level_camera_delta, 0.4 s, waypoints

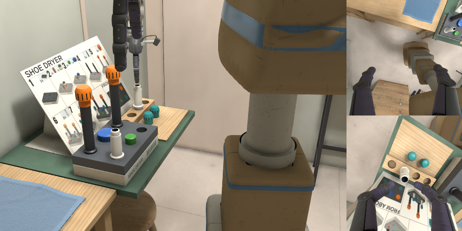R -134 508 1314, 0 100 -1, 8 -1 -100, 42, tips 0 -30 146, 0 29 147. L -65 164 553, 0 100 0, 6 0 100, 126, tips 0 75 146, 0 -74 147. Base. Camera 666, 0 45 89, 100 1 0

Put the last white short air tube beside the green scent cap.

R500552498501500500501t500500500i500500500 L500500500
